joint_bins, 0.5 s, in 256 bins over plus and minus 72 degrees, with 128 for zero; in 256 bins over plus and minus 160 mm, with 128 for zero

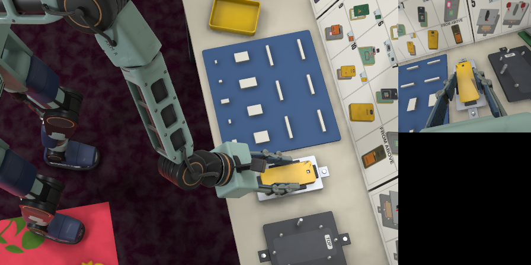R joints -2 67 -29 92 -59 -50 -133, 707 -87 869, 68 28 -67, 38 -92 0, 47. Torso joints 439. Camera 654 -508 2194, -10 34 -94, 98 18 -4

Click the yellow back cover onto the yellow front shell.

128 123 128 133 129 125 125 71 128
